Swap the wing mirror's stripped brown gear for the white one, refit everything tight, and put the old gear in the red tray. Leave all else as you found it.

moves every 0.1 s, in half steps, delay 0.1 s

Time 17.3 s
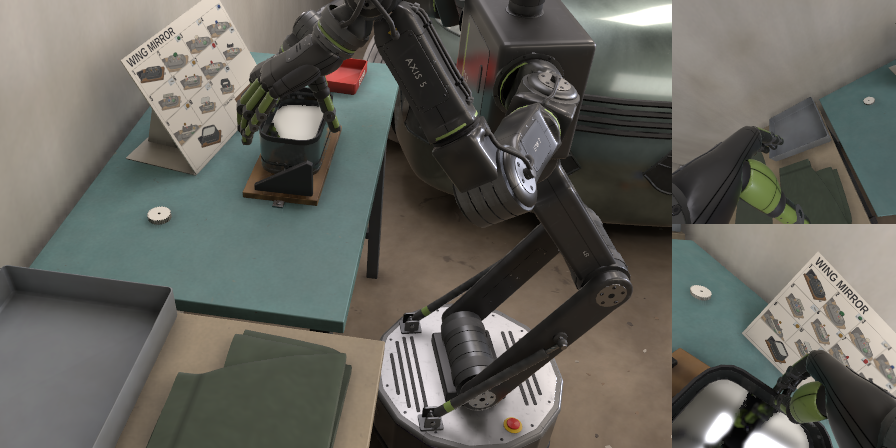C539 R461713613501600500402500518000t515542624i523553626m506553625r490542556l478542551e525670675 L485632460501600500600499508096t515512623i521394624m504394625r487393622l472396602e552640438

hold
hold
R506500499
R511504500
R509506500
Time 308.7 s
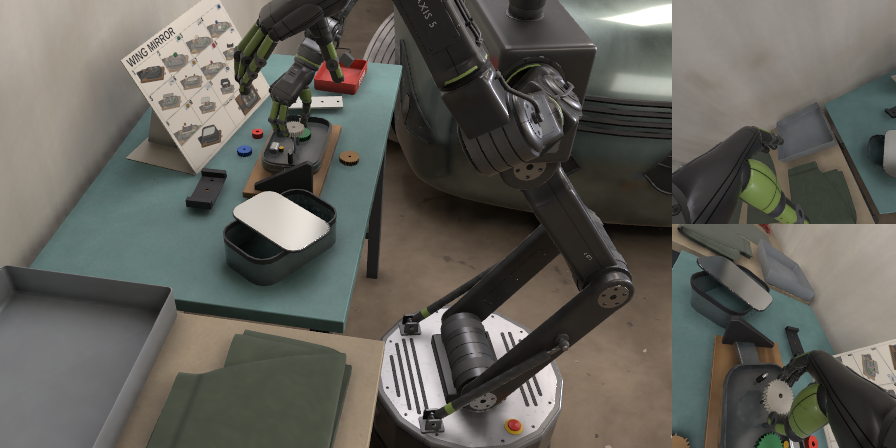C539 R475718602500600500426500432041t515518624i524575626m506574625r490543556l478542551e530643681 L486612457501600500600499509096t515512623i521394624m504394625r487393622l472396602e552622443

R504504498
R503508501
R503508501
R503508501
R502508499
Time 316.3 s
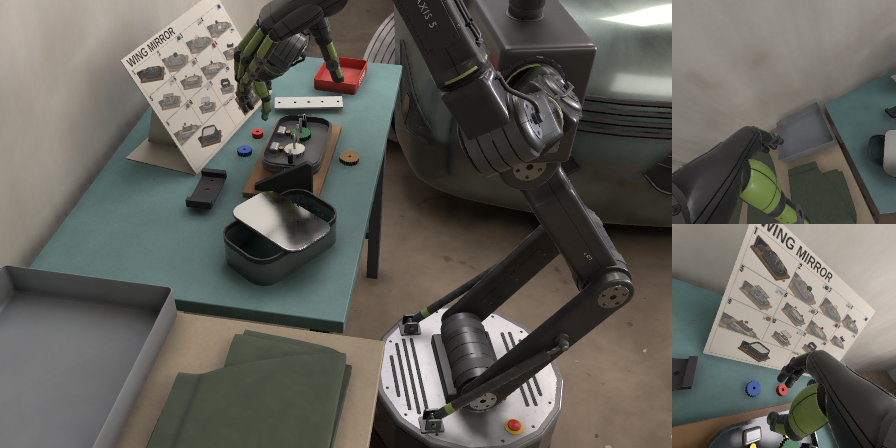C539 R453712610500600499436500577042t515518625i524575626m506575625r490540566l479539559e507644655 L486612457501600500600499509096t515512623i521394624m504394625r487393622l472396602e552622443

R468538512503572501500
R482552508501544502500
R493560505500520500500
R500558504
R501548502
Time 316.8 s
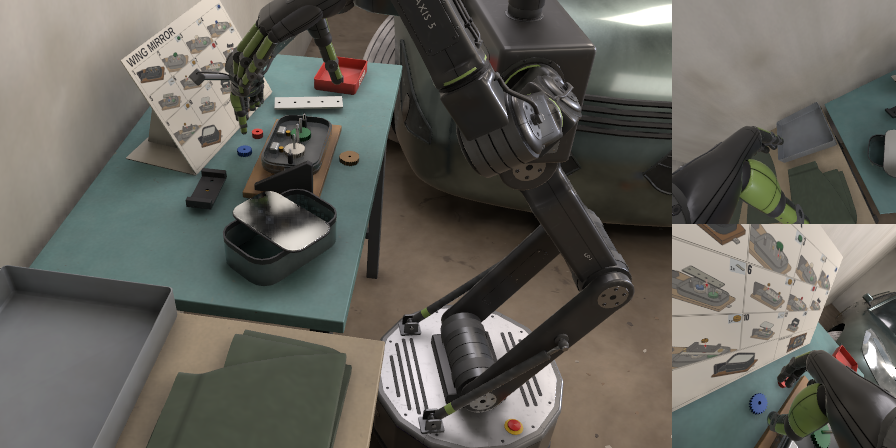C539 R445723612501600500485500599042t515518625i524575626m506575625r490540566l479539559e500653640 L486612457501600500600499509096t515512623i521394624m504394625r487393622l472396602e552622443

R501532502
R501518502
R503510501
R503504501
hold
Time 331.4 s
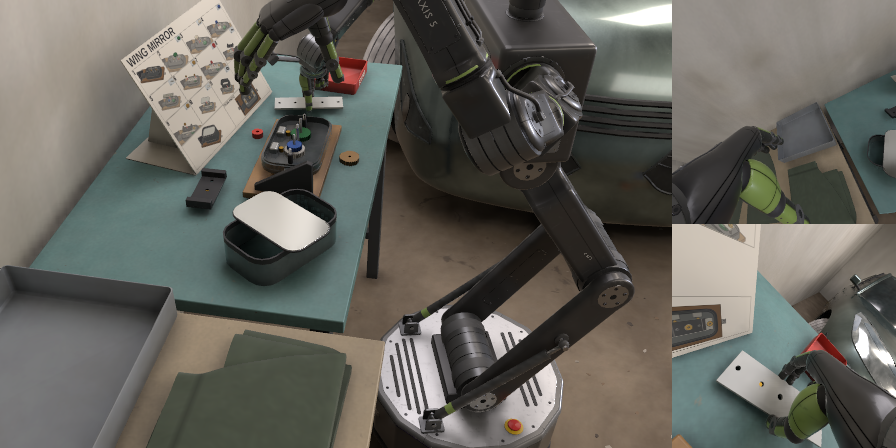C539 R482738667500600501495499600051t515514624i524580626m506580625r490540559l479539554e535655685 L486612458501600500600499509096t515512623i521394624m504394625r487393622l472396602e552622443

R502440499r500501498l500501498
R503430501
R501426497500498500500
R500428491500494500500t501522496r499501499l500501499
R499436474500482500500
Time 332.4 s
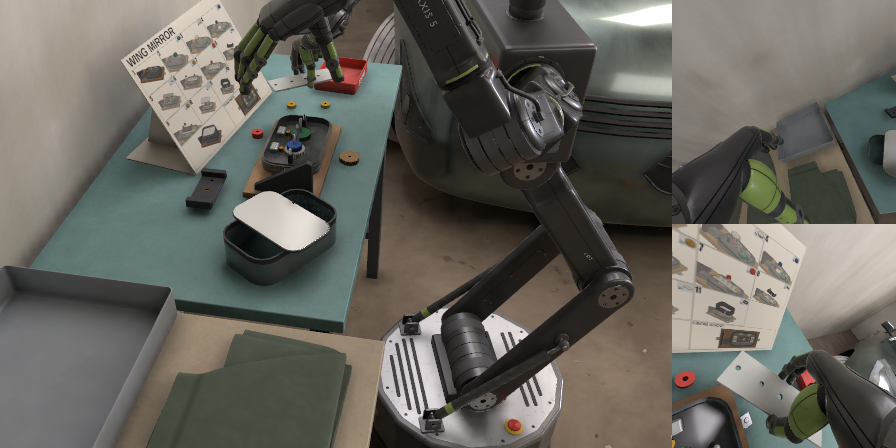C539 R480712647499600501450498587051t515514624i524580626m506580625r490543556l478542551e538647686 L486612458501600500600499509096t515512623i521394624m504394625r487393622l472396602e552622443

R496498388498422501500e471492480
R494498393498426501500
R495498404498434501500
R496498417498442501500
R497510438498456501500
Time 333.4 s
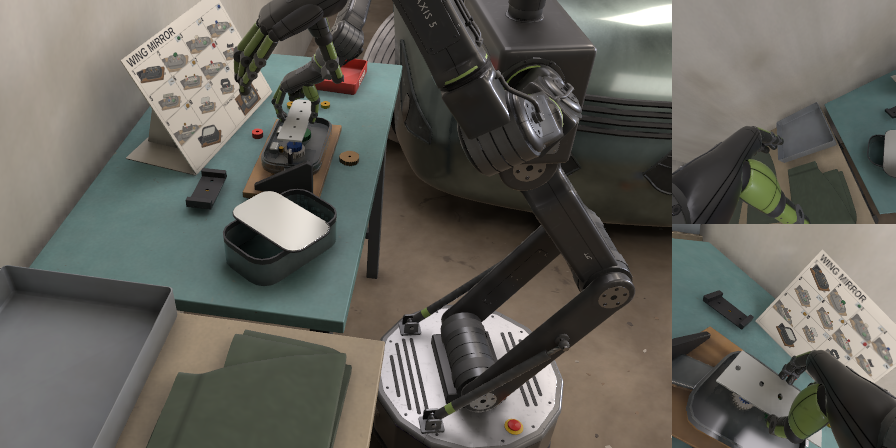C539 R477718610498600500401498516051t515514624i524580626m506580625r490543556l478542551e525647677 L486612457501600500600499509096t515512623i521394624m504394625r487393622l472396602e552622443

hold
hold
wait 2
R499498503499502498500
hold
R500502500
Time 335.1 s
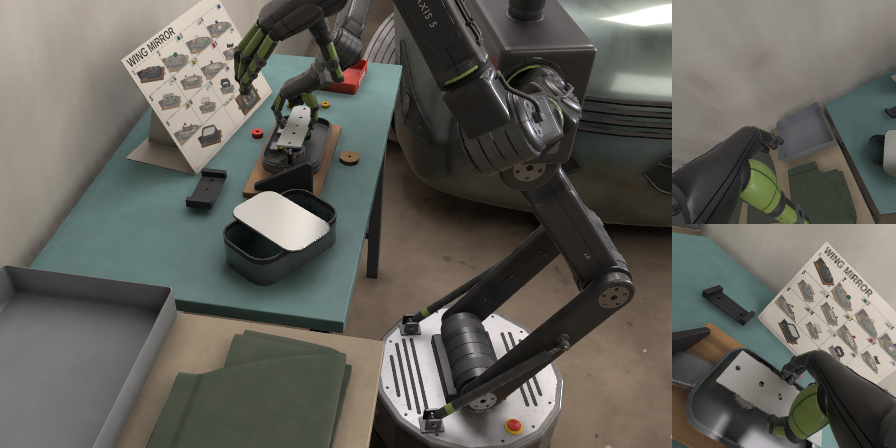C539 R477722610499600500402499517051t515514624i524580626m506580625r490543556l478542551e524649677 L486612457501600500600499509096t515512623i521394624m504394625r487393622l472396602e552622443

R501504502
R501506502
R503504501
R503504501
R503504501
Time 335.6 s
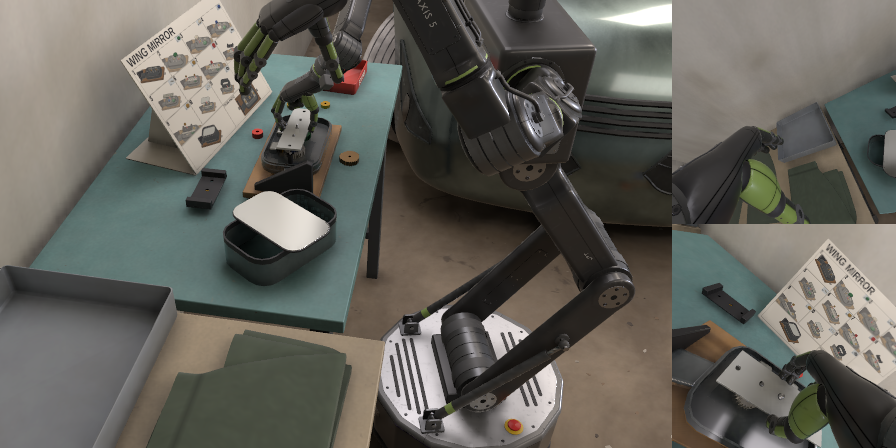C539 R477723611499600500402499518051t515514624i524580626m506580625r490543556l478542551e524649676 L486612457501600500600499509096t515512623i521394624m504394625r487393622l472396602e552622443

R503504501
R503504501
R500504500
R500504500
R503504501
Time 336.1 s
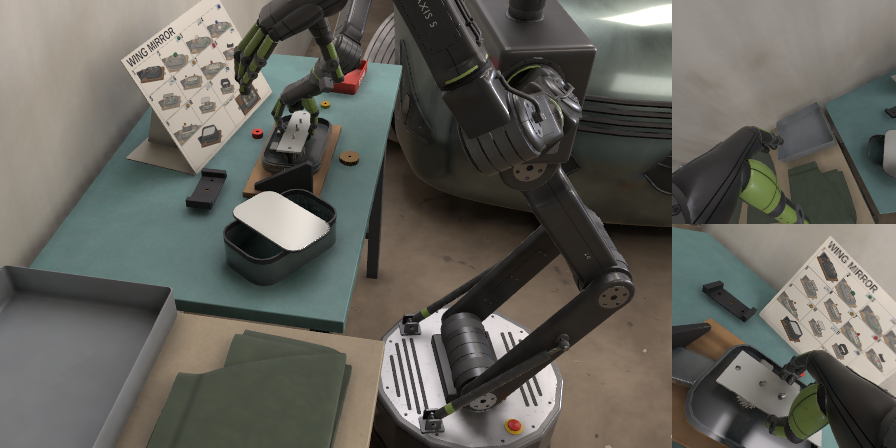C539 R477725610499600500402499518051t515514624i524580626m506580625r490543556l478542551e524650676 L486612457501600500600499509096t515512623i521394624m504394625r487393622l472396602e552622443

R503506501
R503506501
R503504501e495498493
R503504501
R500504500
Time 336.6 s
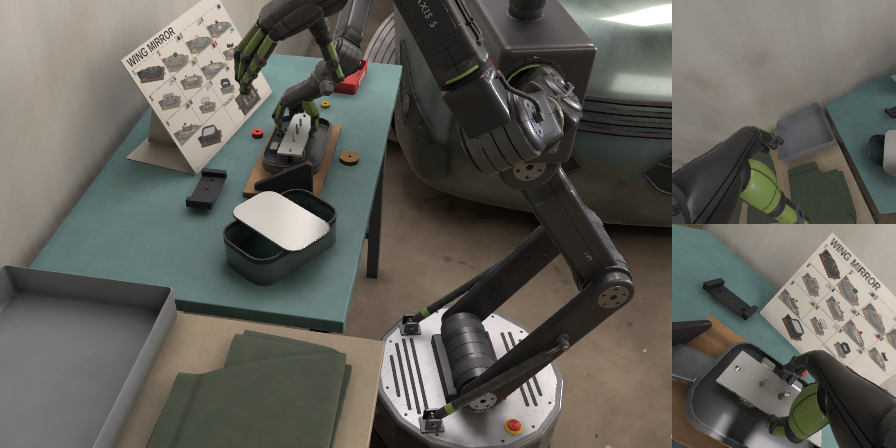C539 R477727611499600500402499518051t515514624i524580626m506580625r490543556l478542551e523651676 L486611458501600500600499509096t515512623i521394624m504394625r487393622l472396602e552622443

R503506501
R503504501
R503498501
hold
R501498502
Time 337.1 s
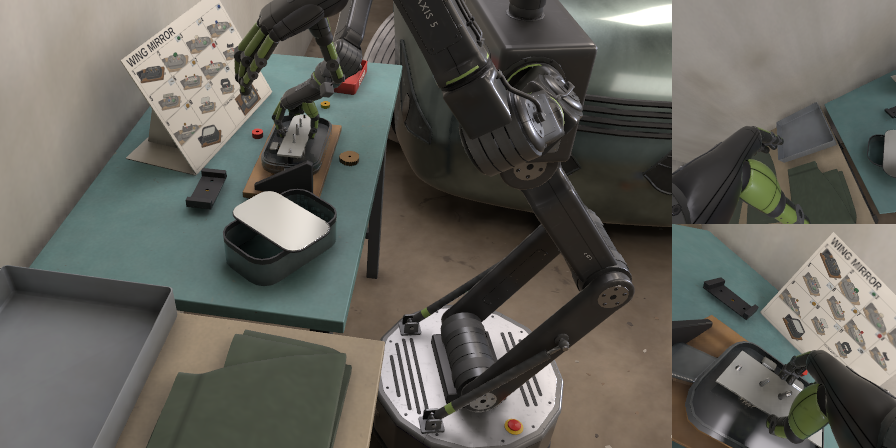C539 R477728610499600500402499518051t515514624i524580626m506580625r490543556l478542551e523651675 L486612457501600500600499509096t515512623i521394624m504394625r487393622l472396602e553622443

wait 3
Rt500514498i500492499m499492498
Rt500503500i500498500m500498500
Rt500499500i500502500m500502500
Rt500497500i500504500m500504500
Rt500494500i500507500m500507500r500500501l500500501
Rt500494500r500498504l501498503
Rt500496500i500503500m500503500r500499503l501497504
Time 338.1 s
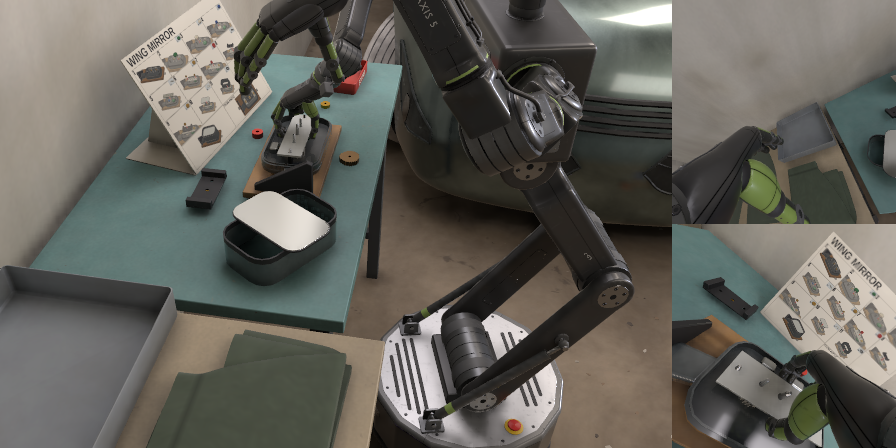C539 R477728610499600500402499518059t515510624i524584626m506584625r490543556l478542551e523651675 L486612457501600500600499509096t515512623i521394624m504394625r487393622l472396602e553622443

Rt500499500r500498506l500499503
Ri500499500l500499502
Rt500501500r500500504l500500502
Rr500500502
Rr500500502l500500502
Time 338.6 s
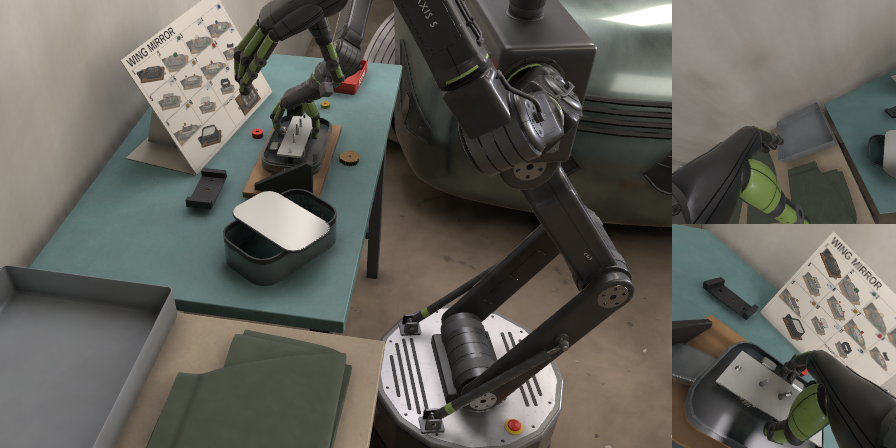C539 R477728610499600500402499518065t515507624i524586626m506587625r490541563l478540556e523651675 L486612457501600500600499509096t515512623i521394624m504394625r487393622l472396602e553622443

Rr500500502
R503492501t500499500i500502500m500501500r500500502l501500502
R503474501
R501454502
R501438502t500499500l500500501
R501436513502508499500
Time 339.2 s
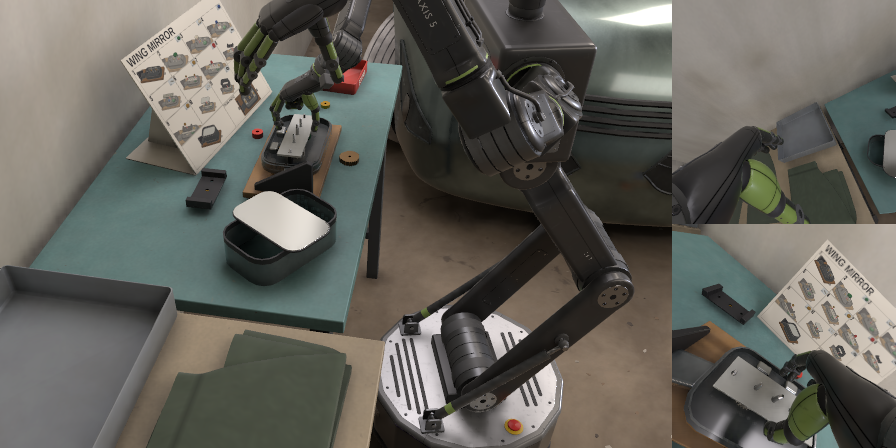C539 R477721611499600500402499517066t515506624i524588626m506588625r490540566l479540559e524649676 L486612457501600500600499509096t515512623i521394624m504394625r487393622l472396602e553622443

R496452541502528499500
R492472571500550500500t500508500i500493500m500492500
R488486597500566500500t500512500i500489500m500488500
R487496613502576499500t500511500i500489500m500488500e520498515
R486498618502580499500t500510500i500489500m500490500e516498511
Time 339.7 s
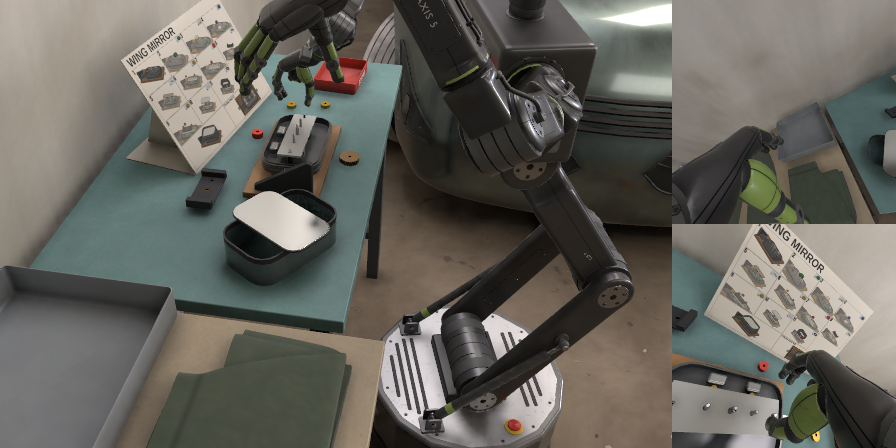C539 R475712628499600500416499555050t515514625i524580626m506579625r490540566l479540559e529646681 L486612457501600500600499509096t515512623i521394624m504394625r487393622l472396602e553622443

R486498618502582499500t500503500i500494500m500495500e513502510
R487498615502580499500t500503500i500495500m500496500e510506509
R488502606503574501500t500500499m500499500e503502503 L503498501
R490512592503564501500t500507499i499495499m500496499r500500499l500500499e497506499
R493524573500550500500t500501500i500499500m500499500r500499500l500499500
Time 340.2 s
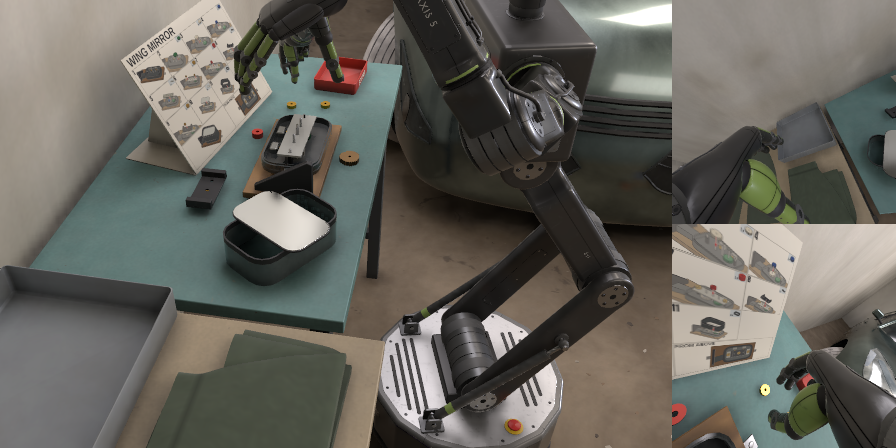C539 R471713658500600500474499597035t515521624i524571626m506571625r490540566l478540559e533646683 L486612458501600500600499509096t515512623i521394624m504394625r487393622l472396602e553622443

R495544548500532500500t501507499i500497499m500496499r500500499l500500499
R498560525503516501500t500499500i500502500m500502500r500500501l501500501
R500562511503506501500
R502552504
R502536499
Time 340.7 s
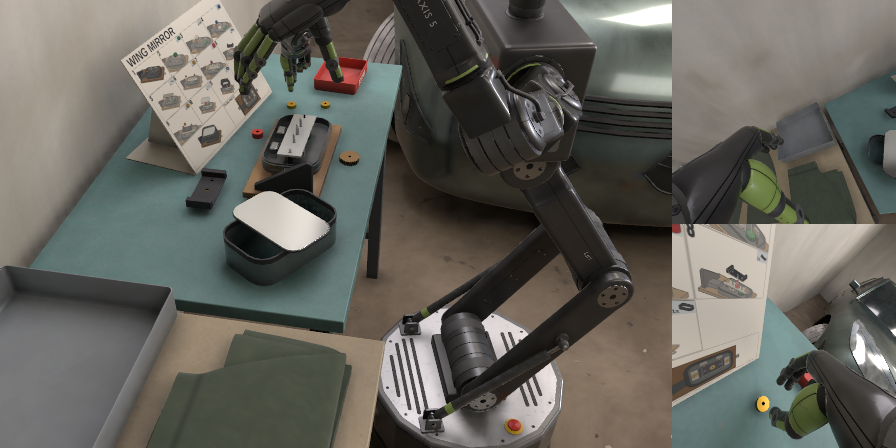C539 R470727667500600501495499600032t515524624i523570625m506571625r490540567l479539560e531651682 L486612458501600500600499509096t515512623i521394624m504394625r487393622l472396602e553622443

R502522499r500500499
R502512499
R502504499
R503500501
hold
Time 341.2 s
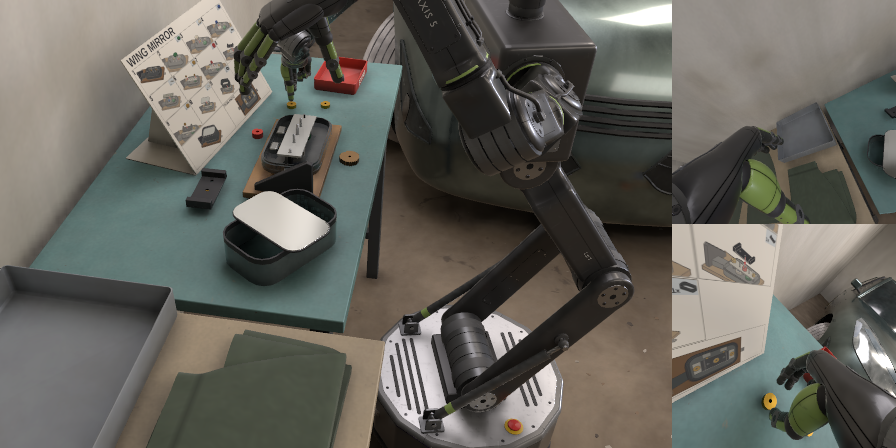C539 R470732667500600501495499600033t515523624i523570625m506571625r490540566l479539560e530653681 L486612458501600500600499509096t515512623i521394624m504394625r487393622l472396602e553622443

hold
R504510498498502501500
R504522498
R504528498
R502526499t500504500i500496500m500496500
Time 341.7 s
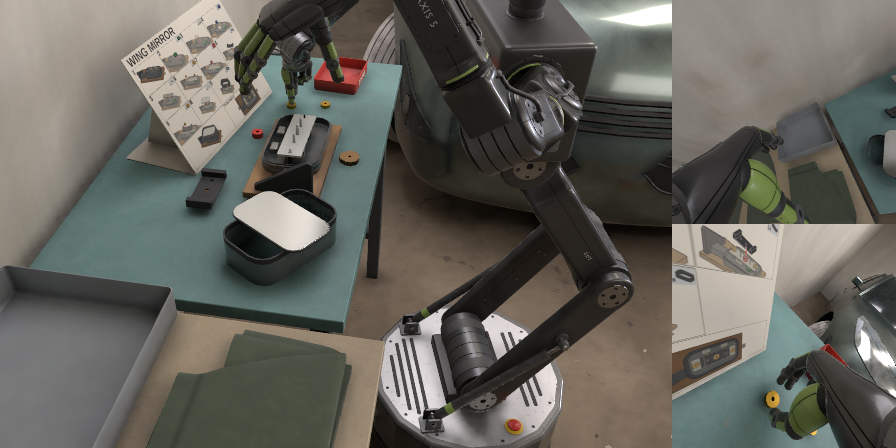C539 R470735667500600500496500600033t515523624i523570625m506571625r490540566l479539560e529654681 L486612458501600500600499509096t515512623i521394624m504394625r487393622l472396602e553622443

R502522499
R502516499i500496500m500496500
R503508501t500503500i500496500m500496500
Ri500496500m500496500
Rt500503500i500495500m500496500
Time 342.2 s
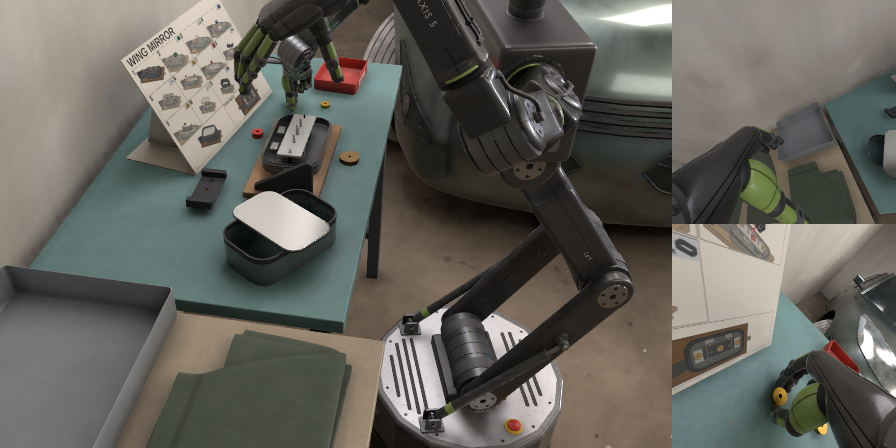C539 R470740667500600500496500600022t515528624i524565625m506565625r490540566l479539560e528656680 L486612458501600500600499509096t515512623i521394624m504394625r487393622l472396602e553622443

Rt500503500i501500500m500496500
Rt500498500i500501500m500496500
Rm500498500
Rt500507499i499495499m500498499r500500499l500500499
Rt501512497i499493498m500497498r500500497l500500497
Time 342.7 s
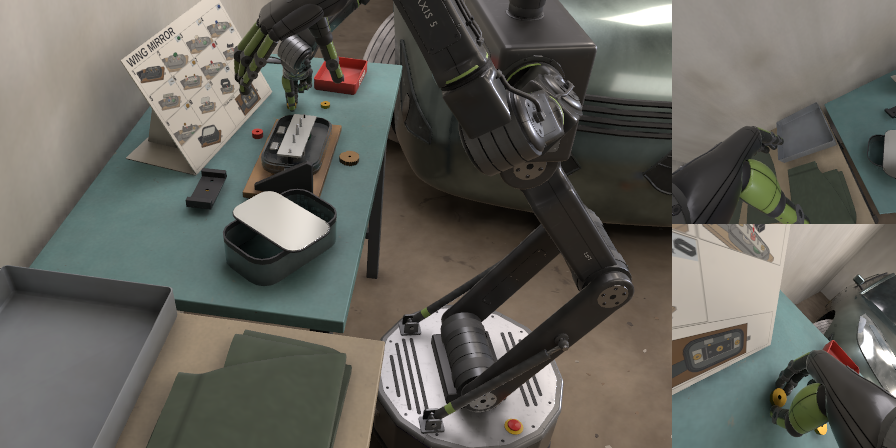C539 R470740667500600500496500600022t515526624i524565626m506561625r490540566l479539560e528656680 L486612458501600500600499509096t515512623i521394624m504394625r487393622l472396602e553622443

hold
Rt501512497i499493498m500495498r500500497l501500497
Rt501513497i499492498m500494498r500500497l501500498
Rt502514496i499491497m500494497l501501498
Rt502515496m500493497r500500497l500500498
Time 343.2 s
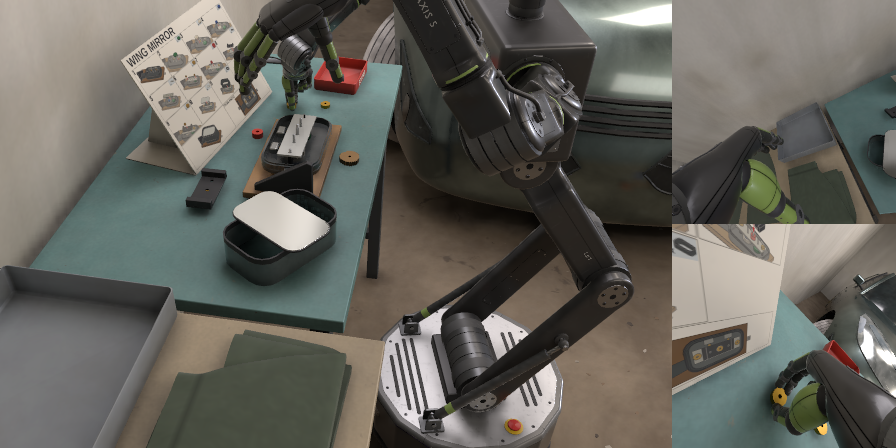C539 R470740667500600500496500600017t515530624i524563625m506561625r490540562l479539556e528656680 L486612458501600500600499509096t515512623i521394624m504394625r487393622l472396602e553622443

R500494500i498491498l500500498
R500478500r500501497l500500498
R502458499
R502442499
R502430499i499491497m499494498r499501498l500501499e510470509 Le496500502
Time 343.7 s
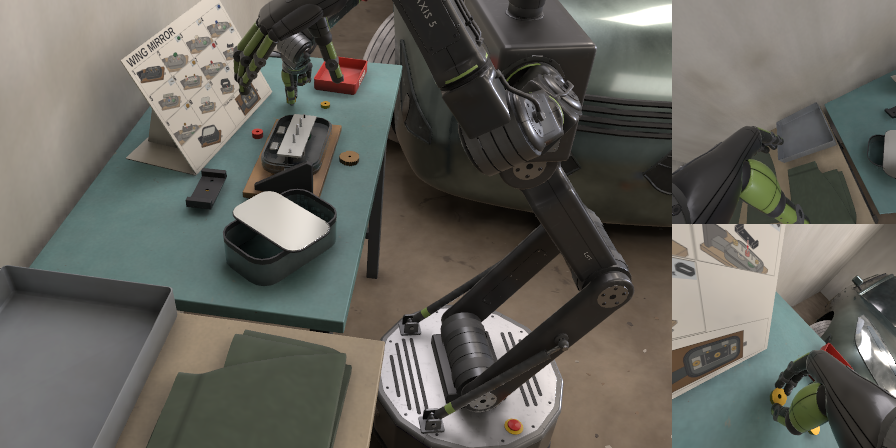C539 R470734667500600500496500600017t515529624i523563626m507561624r491541558l479540553e529655681 L486612458501600500600499509096t515512623i521394624m504394625r487393622l472396602e553622443

R502426499
R502428495499496498500
R503434481499484498500r500501499l500501499
R503442462500468500500r500502499
R503462433500444500500t503515496
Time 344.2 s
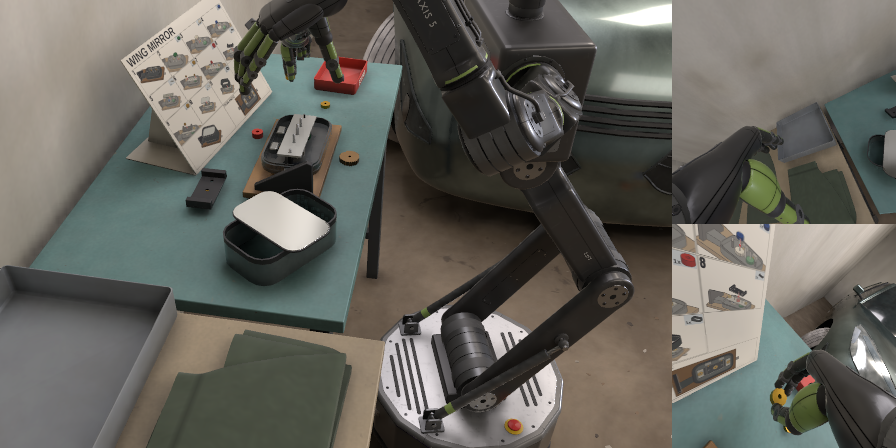C539 R470716664500600500487500599017t515529624i524562626m506560625r490542556l478541551e533648683 L486612458501600500600499509096t515512623i521394624m504394625r487393622l472396602e552622443

R505482408498422501500
R507492392498408501500
R506496386498404501500t502516495i498490497e500494500
R507498383498402501500t502519494i498489496m500494497e492492492
R507500383498402501500t502521493i498488496m500493497
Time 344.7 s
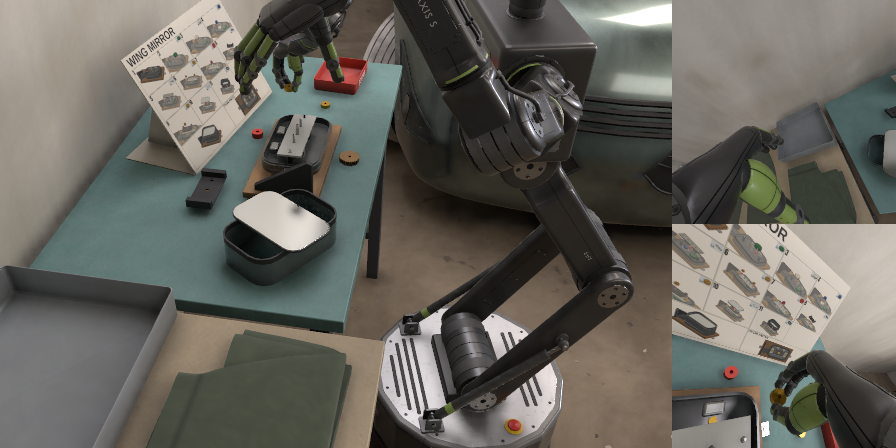C539 R471712637500600500421500562017t515530624i524563626m506560625r490543556l478542551e534646684 L486612458501600500600499509096t515512623i521394624m504394625r487393622l472396602e552622443

R507500383498402501500t503522493i498487496m500492497
R506498384498402501500
R506498390498406501500
R505498397497412499500e469488474
R506500410497422499500e467484471
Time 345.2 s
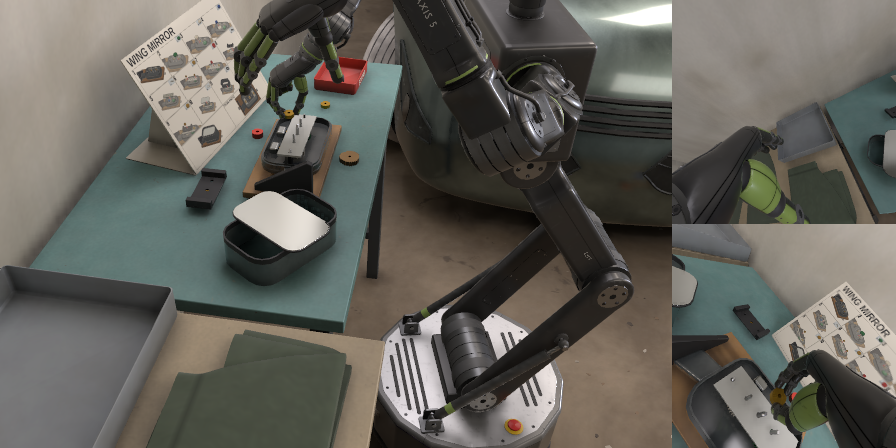C539 R473712606500600501403500477016t515530624i524563626m506560625r490543556l478542551e530645681 L486612458501600500600499509096t515512623i521394624m504394625r487393622l472396602e552622443

R504504424496434502500e470488472
R503522448496456502500
R501538473497478499500
R502536490499492498500
R502526499t502514496i498489496m500495498
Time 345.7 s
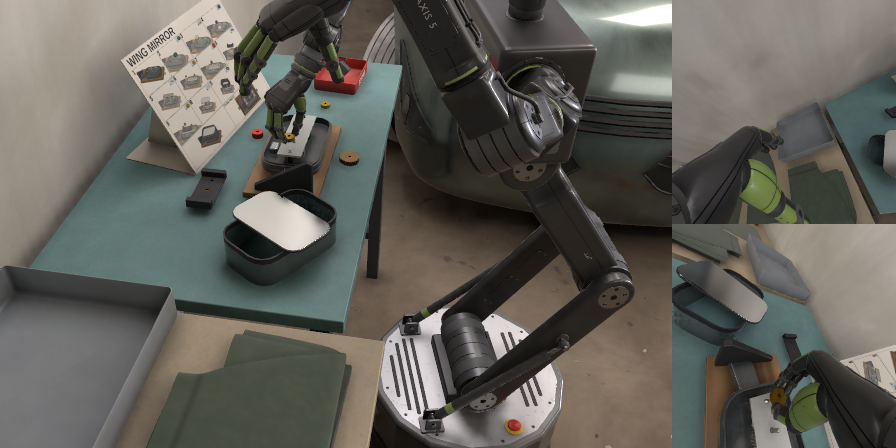C539 R473718591500600500421500438016t515530624i524563626m506560625r490543556l478542551e522644674 L486612457501600500600499509096t515512623i521394624m504394625r487393622l472396602e552622443

R501514502498500501500
R501506502
Ri498490497
hold
R501498502
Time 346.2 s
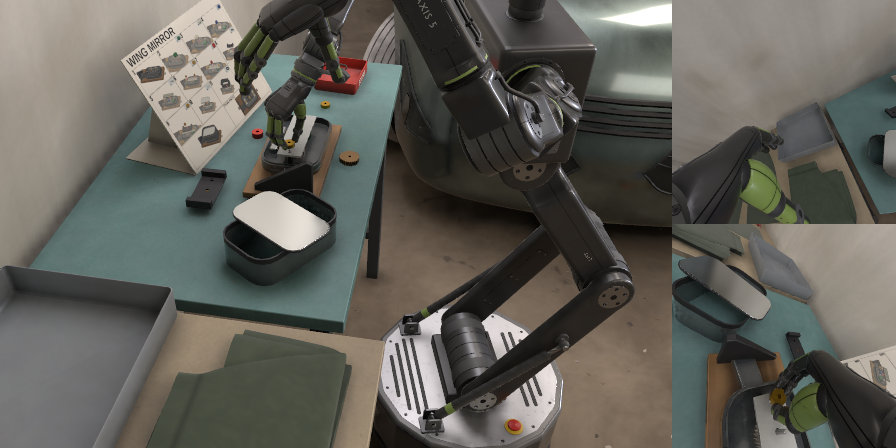C539 R473721591500600500422500438017t515530624i524563626m506560625r490543556l478542551e521646673 L486612457501600500600499509096t515512623i521394624m504394625r487393622l472396602e552622443

hold
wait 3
R502498504
R502500504502500499500
R503504501
R503508501
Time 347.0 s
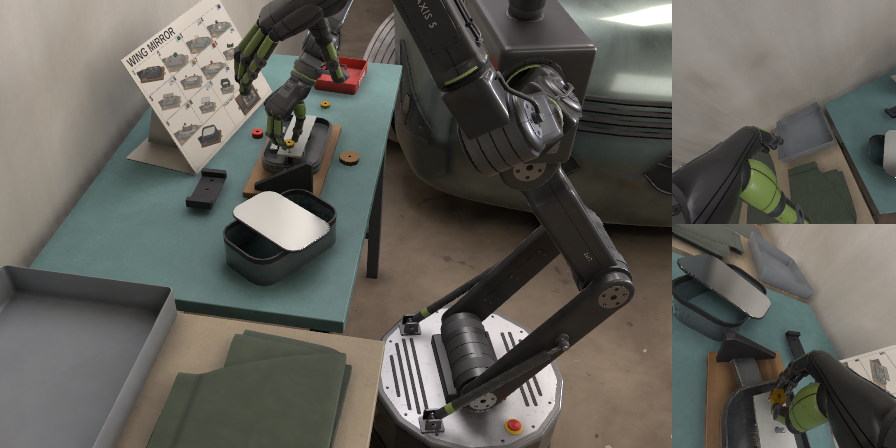C539 R473721592500600500422500438017t515530624i523563626m506560625r490543556l478542551e521646673 L486612457501600500600499509096t515512623i521394624m504394625r487393622l472396602e552622443

R503508501
R501508502
R501508502
R501508502
R500508500t503517495
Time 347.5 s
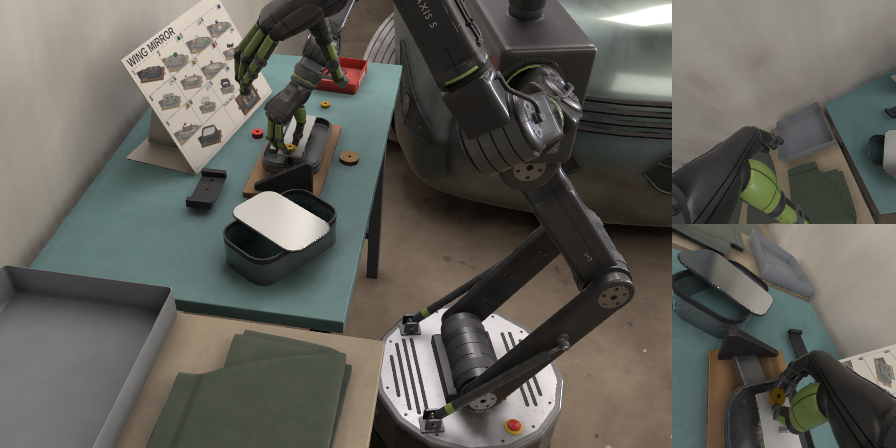C539 R473724592500600500422500438016t515529624i523562626m506559624r490543556l478542551e520648673 L486612457501600500600499509096t515512623i521394624m504394625r487393622l472396602e552622443

R501498502t503521493i498488496
Rt504522493m500496499
Rm500495498
hold
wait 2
R504500500500538500500t503518494i499489496m499497499e493524494
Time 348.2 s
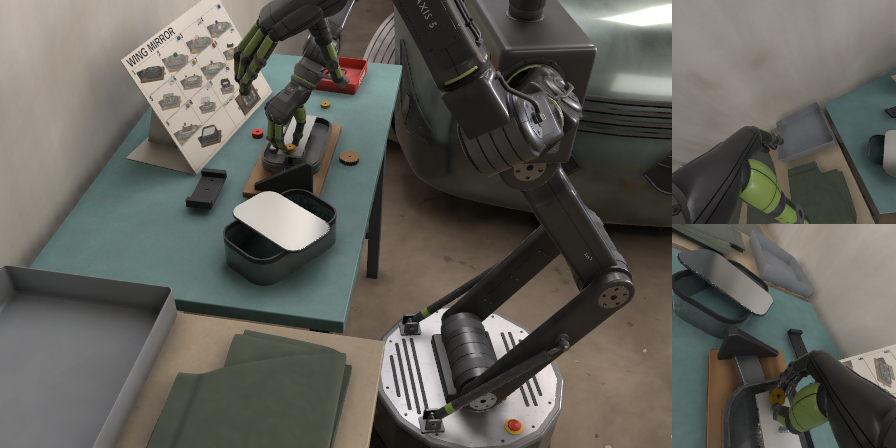C539 R473724592500600500422500438016t515529624i523562626m506559624r490543556l478542551e520648673 L486612458501600500600499509096t515512623i521394624m504394625r487393622l472396602e552622443

R504500500500576500500t503520493i499488496m499496498
R504498500501596502500t503522492i498487495m499495498
R506498499501606502500
R505498498501612502500
R505498496503612501500
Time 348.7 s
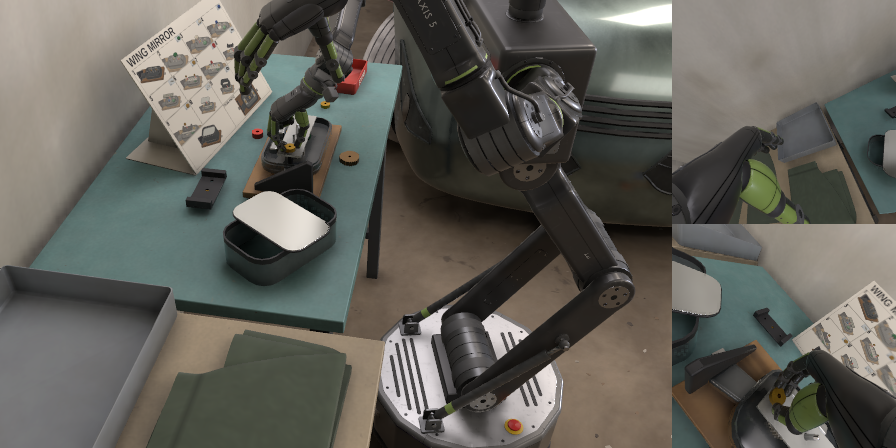C539 R474724592500600499400500499015t514530624i524562625m505560625r490543556l478542551e514655666 L486612458501600500600499509096t515512623i521394624m504394625r487393622l472396602e552622443

R505498496503612501500e447520401
R504498494502612499500e454488400
R502498495502612499500e460460400
R502498495502612499500t507520493i498486495m500493497e472448403
R500498496502612499500e481448412
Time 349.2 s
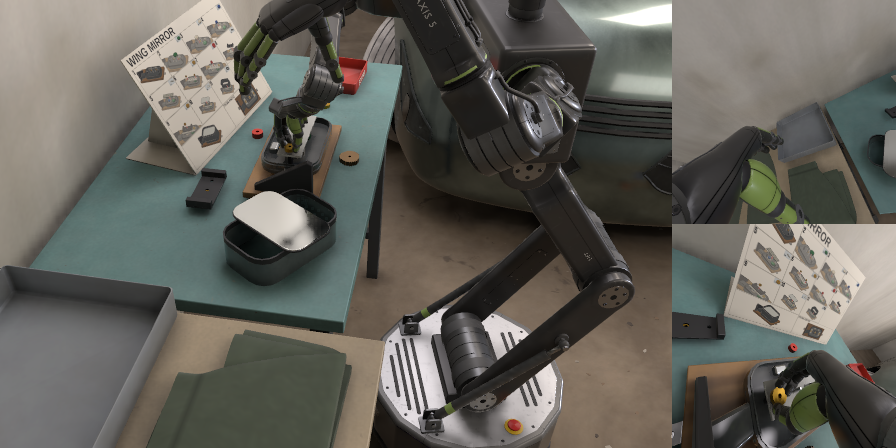C539 R474724591500600500448500586015t513531624i524563625m505560625r490543556l478542551e501654641 L486612458501600500600499509096t515512623i521394624m504394625r487393622l472396602e552622443

R498498496500612500500e488456424
R497496497499612503500e493484449
R497496497499612503500
R495498498498612501500
R494498501498614501500
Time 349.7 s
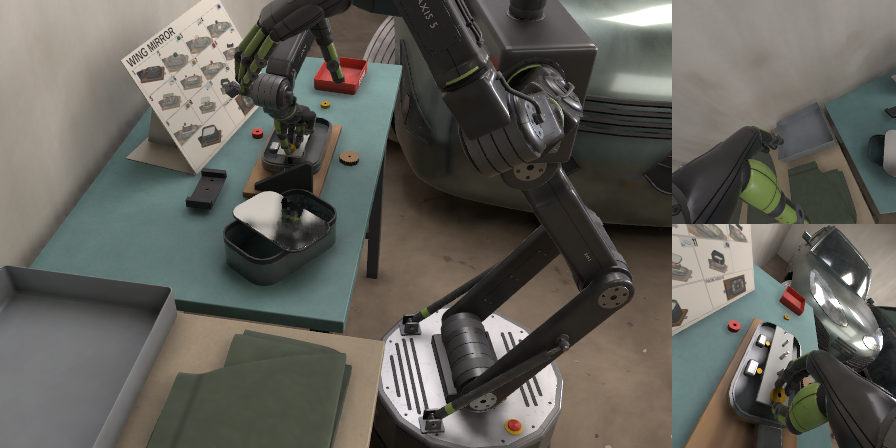C539 R474724591499600501547500588015t514531624i524563625m505561625r490543556l478542551e498648626 L486612457501600500600499509096t515512623i521394624m504394625r487393622l472396602e552622443

R494498501498612501500e503518521 Le501500502
R495498502498612501500
R495496504499614503500
R498498505501614502500i497484494
R498498505498612501500
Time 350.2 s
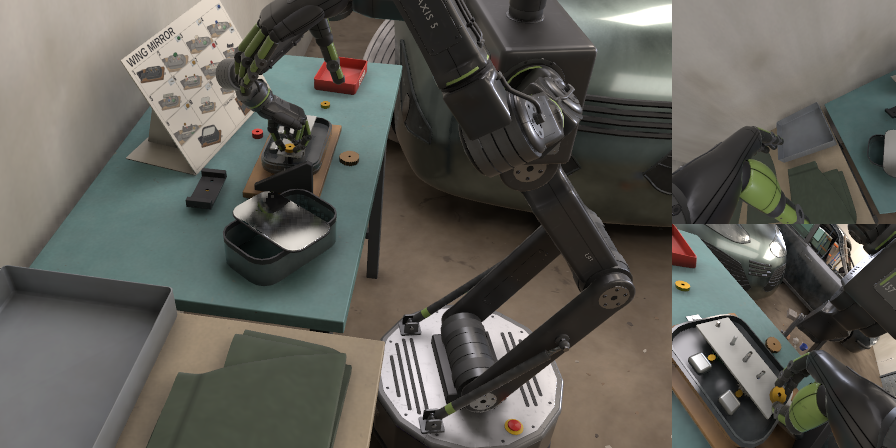C539 R474724591500600501600500503015t515532623i524564626m505561625r490543556l478542551e499653635 L486612457501600500600499509096t515512623i521394624m504394625r487393622l472396602e553622443

R499498507498612501500t505518494i497485495
R501498506499614503500t502509498i499492498m500497499
R503498507501614502500t499500500i501500500m500501500
R502498505498584501500t500498500i500502500m500503500
R502498505497540499500t501496500i500505500m500504500
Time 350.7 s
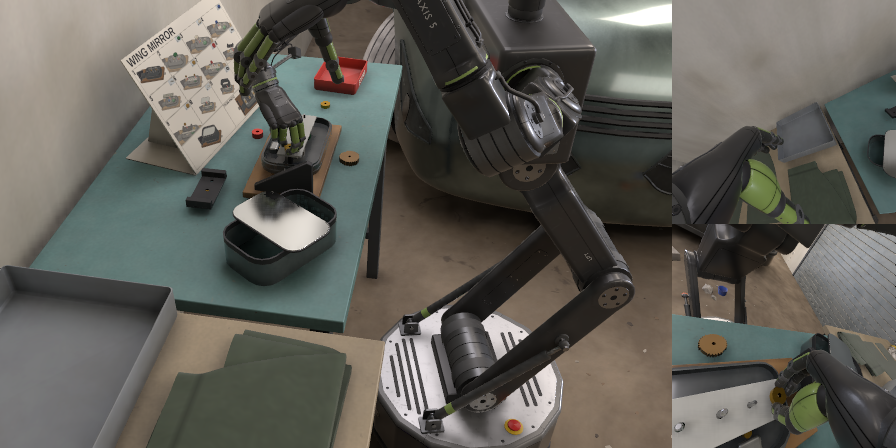C539 R473724591500600501554501416017t514530624i524564626m505561625r490543556l478542551e509652658 L486612457501600500600499509096t515512623i521394624m504394625r487393622l472396602e553622443

Rt502494500i499506500m500506500r500498502l500499502
Rm501506500r500499504l501498503
Ri500501500m501505500r500497504l501498505
R503498501499470503500t500499500m501502500r500499506l500499503
R503498501499426503500i500499500m500499500r500499503
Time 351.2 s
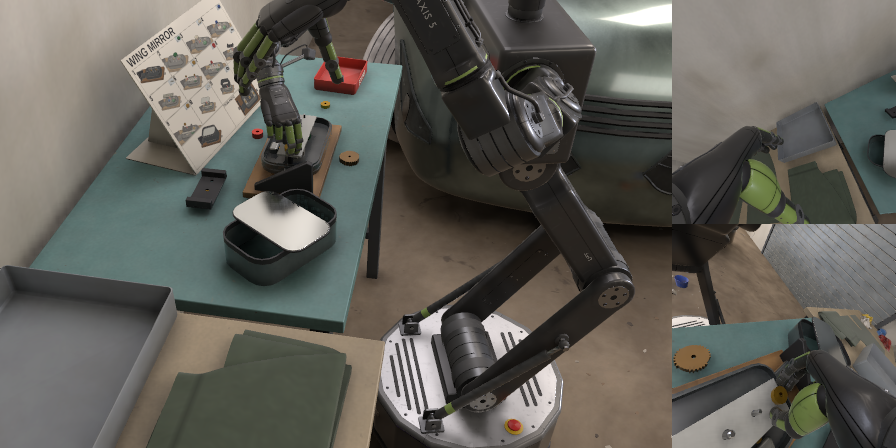C539 R473724592501600500538500407031t515524624i524570626m506570625r490541559l479540554e511652662 L486612457501600500600499509096t515512623i521394624m504394625r487393622l472396602e553622443

R502498499500398500500m500499500r500500502l500500502
R499498498500390500500r500500502
R499494498500388500500
R502492499502388499500r500500502l501500502
R504490498503388501500r500500502
